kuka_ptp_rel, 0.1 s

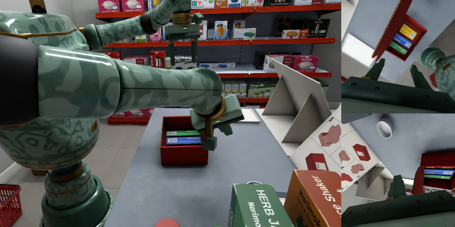R joints 105 54 -111 100 -95 37 -51, 583 -200 1026, 47 49 -73, -88 22 -42, 0. L joints 106 19 -77 86 146 -132 45, 487 62 1166, 3 -2 -100, -95 -30 -2, 70. Torso joints 350. Base. Camera 428 -683 1301, 1 91 -41, 100 -2 -3

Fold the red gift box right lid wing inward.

R: PTP_REL {A1 -0.07, A2 -1.59, A3 -0.06, A4 0.62, A5 -4.31, A6 -0.24, A7 6.68}
L: PTP_REL {A1 -0.43, A2 -2.28, A3 0.88, A4 -4.32, A5 0.07, A6 -1.99, A7 -4.87}
